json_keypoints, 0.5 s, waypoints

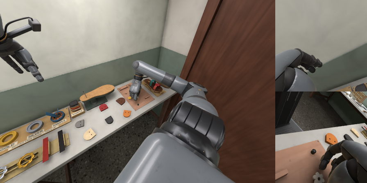R 413 -428 15, 0 -1 -100, -22 97 -1, 15, tips 18 25 107, 26 68 109, 6 44 75, -13 40 67. L 603 -52 340, 0 0 -100, -100 0 0, 96, tips 17 13 122, 29 -106 123, 6 -107 125, -18 -107 121. Camera 103 -63 538, 46 -55 -69, -77 -64 0
{"right": {"points": [412.5, -426.1, 135.1, 416.8, -444.7, 15.4, 409.0, -410.7, 14.9], "thumb": [17.6, 24.6, 107.3], "index": [25.9, 67.9, 109.0], "middle": [5.6, 44.1, 75.2], "ring": [-13.1, 40.4, 67.1]}, "left": {"points": [603.2, -52.3, 459.5, 545.2, -52.3, 339.6, 661.2, -52.2, 339.5], "thumb": [16.8, 12.6, 122.0], "index": [29.1, -106.0, 123.5], "middle": [5.6, -106.9, 124.6], "ring": [-18.0, -107.0, 121.0]}}

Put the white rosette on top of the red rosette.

{"right": {"points": [412.5, -425.9, 131.8, 416.1, -440.9, 12.0, 410.0, -414.3, 11.6], "thumb": [17.6, 29.6, 107.3], "index": [25.9, 63.0, 109.0], "middle": [5.6, 44.1, 74.6], "ring": [-13.1, 40.4, 67.2]}, "left": {"points": [603.1, -52.4, 459.6, 545.1, -52.4, 339.6, 661.1, -52.3, 339.6]}}
